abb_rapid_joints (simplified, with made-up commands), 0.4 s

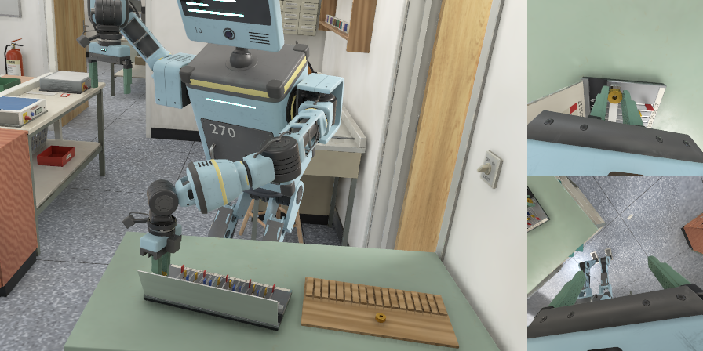R joints 19 134 33 117 137 -86 41, 365 -293 1170, 0 0 -100, 0 -100 0, 110. L joints 106 8 -99 55 -93 75 -39, 612 68 788, 1 -1 -100, -100 -4 -1, 23. Torso joints 408. Base. Camera 1507 713 1477, -86 -37 -35, -42 90 8
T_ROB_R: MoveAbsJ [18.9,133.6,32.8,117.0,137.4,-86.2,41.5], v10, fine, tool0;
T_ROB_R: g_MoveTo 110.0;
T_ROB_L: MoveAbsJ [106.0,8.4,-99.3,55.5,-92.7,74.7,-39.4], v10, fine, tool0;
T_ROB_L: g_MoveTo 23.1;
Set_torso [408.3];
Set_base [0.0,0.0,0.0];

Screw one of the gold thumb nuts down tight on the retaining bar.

T_ROB_L: MoveAbsJ [106.3,8.6,-99.8,56.1,-92.9,74.8,-93.4], v10, fine, tool0;
T_ROB_L: g_MoveTo 0.3;
Set_base [0.1,0.0,0.0];
